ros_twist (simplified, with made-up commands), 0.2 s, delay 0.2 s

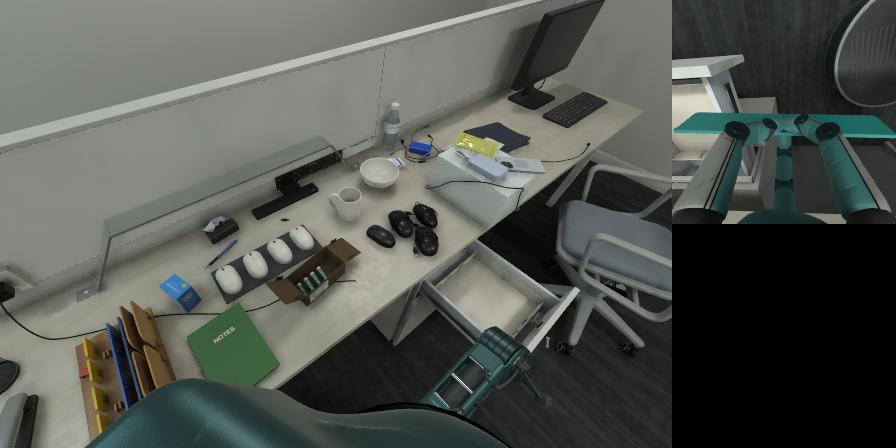R 478 -97 724, 5 7 -100, -71 70 1, 1, tips 0 -8 151, 6 3 151, -10 6 152. Base. Head 41 49. Camera 84 51 1511, 49 43 -76, 66 -75 0

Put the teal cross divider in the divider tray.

twist: {linear: {x: 0.000, y: 0.000, z: 0.000}, angular: {x: 0.00, y: 0.00, z: 0.00}}
gripper: {position: 0.000}
thumb: {thumb_x: 0.000, thumb_y: 0.000, thumb_z: 0.000}
index: {index_x: 0.000, index_y: 0.000, index_z: 0.000}
middle: {middle_x: 0.000, middle_y: 0.000, middle_z: 0.000}
cmd_vel: {linear: {x: 0.212, y: 0.001}, angular: {z: 0.05}}
head: {pan: 0.00, tilt: 0.00}
